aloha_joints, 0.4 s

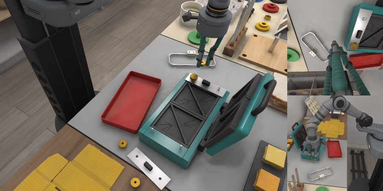R joints 13 -39 49 90 -12 47 -34, 588 146 93, 0 0 -100, 74 -68 0, 25. Torso joints 803. Base. Camera 748 -508 647, -35 54 -77, 84 55 1
[0.229, -0.678, 0.858, 1.575, -0.211, 0.827, -0.600, 0.20, 0.803, 0.000, 0.000, 0.000]

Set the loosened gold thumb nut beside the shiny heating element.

[0.195, -0.632, 0.994, 1.585, -0.158, 0.654, 0.069, 0.12, 0.804, 0.000, 0.000, 0.000]
